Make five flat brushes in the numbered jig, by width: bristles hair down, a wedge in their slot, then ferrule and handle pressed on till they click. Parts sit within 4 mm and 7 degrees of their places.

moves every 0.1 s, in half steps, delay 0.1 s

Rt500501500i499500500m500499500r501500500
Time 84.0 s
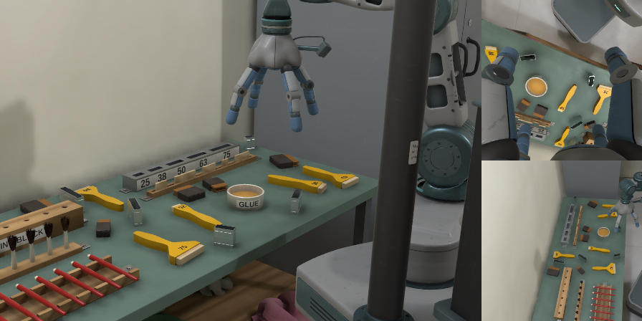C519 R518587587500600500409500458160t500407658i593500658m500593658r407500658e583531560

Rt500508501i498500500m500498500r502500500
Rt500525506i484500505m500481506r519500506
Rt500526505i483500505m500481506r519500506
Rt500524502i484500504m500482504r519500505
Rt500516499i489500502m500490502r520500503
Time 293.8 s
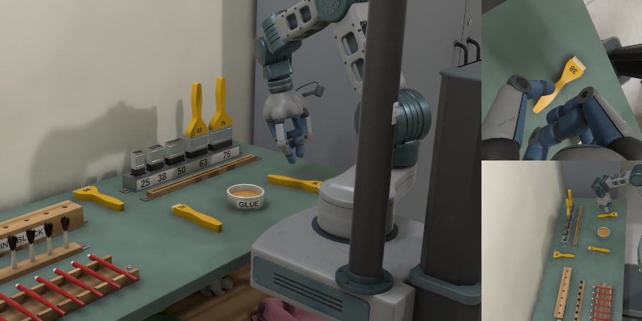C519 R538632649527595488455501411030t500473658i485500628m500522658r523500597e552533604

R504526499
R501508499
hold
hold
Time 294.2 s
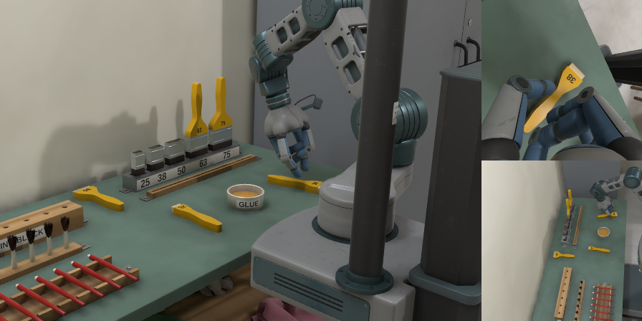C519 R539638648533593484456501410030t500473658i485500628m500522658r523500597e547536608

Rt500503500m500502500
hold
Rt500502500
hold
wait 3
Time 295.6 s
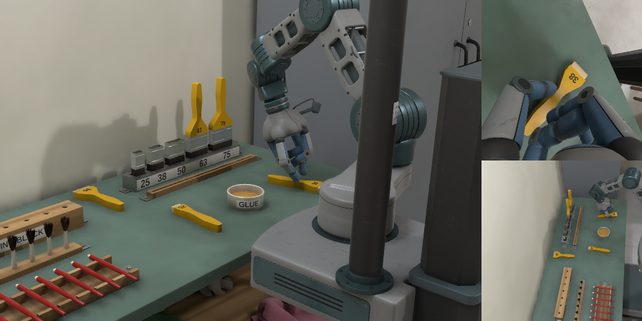C519 R539642648534593484456500410029t500476658i485500628m500524658r523500597e546538610

R500518500
R500510500
hold
hold
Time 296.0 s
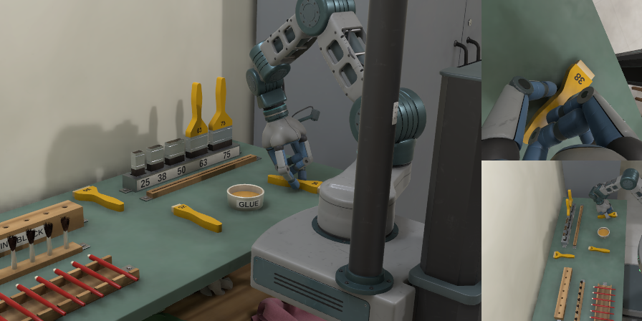C519 R539646648534593484456501410029t500476658i485500628m500524658r523500597e545540612

hold
Rt500510500m500492501
R500500500
Rm500492501
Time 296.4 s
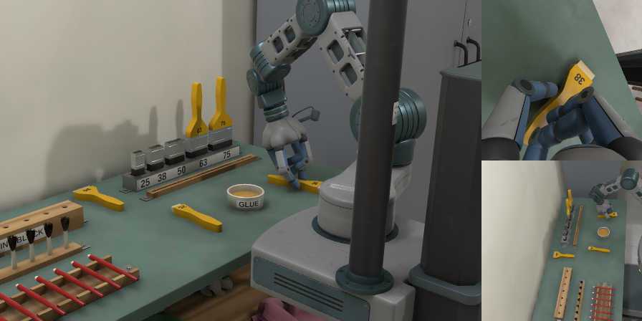C519 R539646648534593484456501410021t500481658i485500628m500521658r523500597e545540612

Rm500492499
Rt500503500m500491498
Rt500505498m500487495
Rt500507497m500485493
Rt500508496m500483491
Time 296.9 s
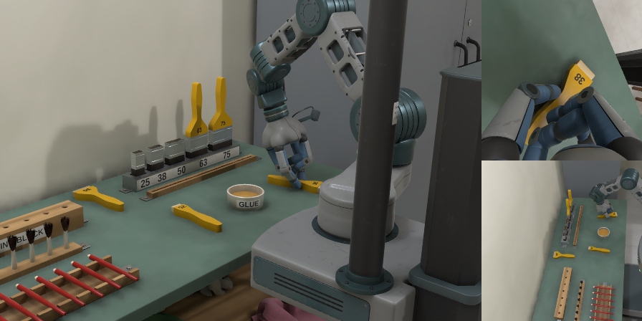C519 R539646648534593484456501410011t500484659i485500628m500515659r523500597e545540612

Rt500510495
Rt500511494m500483491
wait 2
R499480499
R494456500501500501500
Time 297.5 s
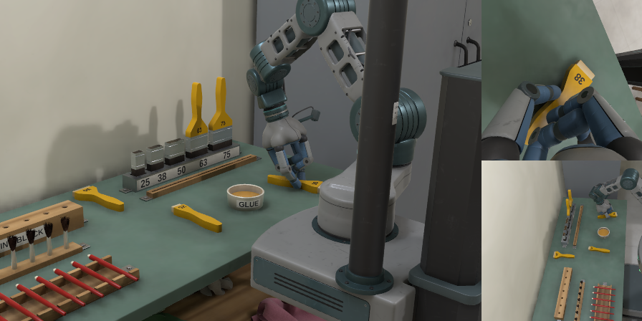C519 R539646648534593484456501410010t500485658i485500628m500514659r523500597e545540612

R482432498506502509500
R466418497513502516500
R446416497521504524500
R426420494528506534500
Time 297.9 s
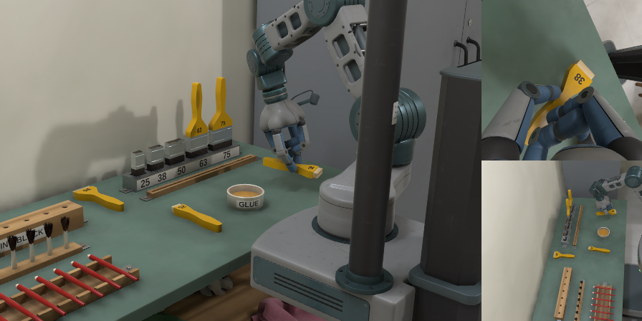C519 R535633648528595489455502411010t500485658i485500628m500514659r523500597e549533605

R414432495532506541500
R405444495534508545500
R398454497534508551500
R394462495535508552500
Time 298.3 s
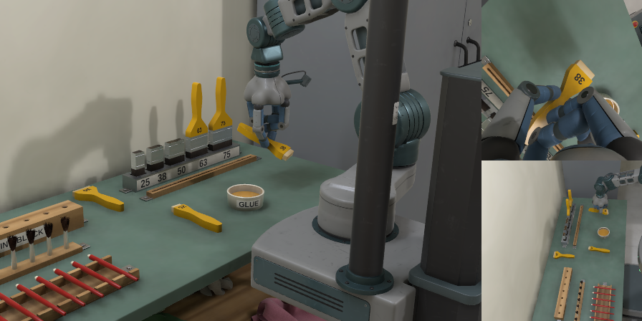C519 R519620648504600508451509414010t500485658i485500628m500514659r523500597e559525591

R393468497535508552500
R390474499534506554500e519502473
R388482501532506555500
R390486502532506555500
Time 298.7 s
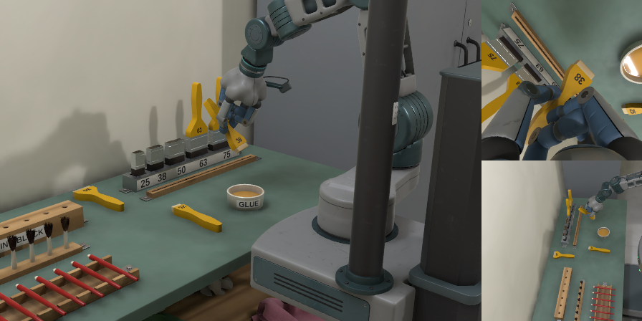C519 R492611648466587536441510420010t500485658i485500628m500514659r523500597e564523583

R385492507534506554500
R387498508531504551500
R397504509527502547500
R411510515522502537500
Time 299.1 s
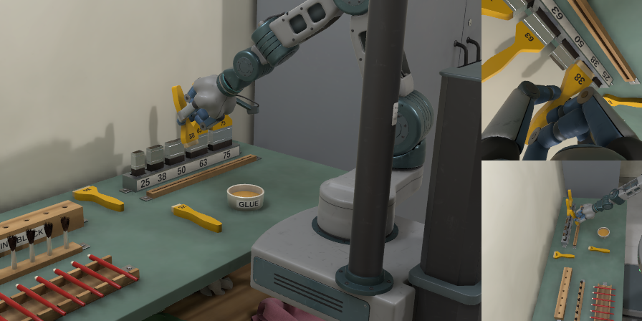C519 R468608649439558554436504424010t500485658i485500628m500514659r523500597e555526584

R433514515515502524500
R458514514508500514500
R480510511504500507500
hold
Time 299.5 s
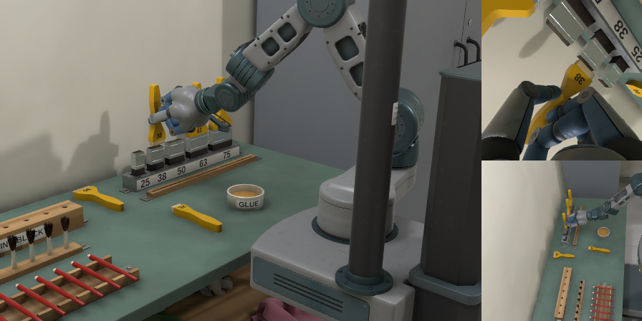C519 R453609652430539560435500424010t500485658i485500628m500514659r523500597e541532588

hold
hold
R501502501501500501500
R501504504503500503500
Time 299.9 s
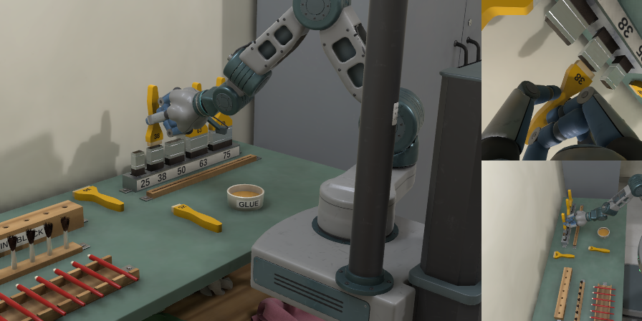C519 R452610653430538560435499424010t500485658i485500628m500514659r523500597e540533589

R501508504
R500510503
R499510501
R500512500
